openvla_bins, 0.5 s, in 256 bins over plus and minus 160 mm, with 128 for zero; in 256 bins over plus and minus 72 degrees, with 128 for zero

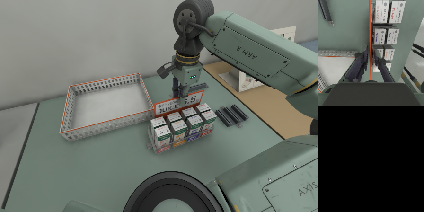R 77 -26 458, 0 67 74, 36 69 -63, 16. Base. Head 15 48. Camera 1323, 0 -67 -74

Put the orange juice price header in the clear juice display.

145 101 108 128 128 128 71 128 128 128 128 128
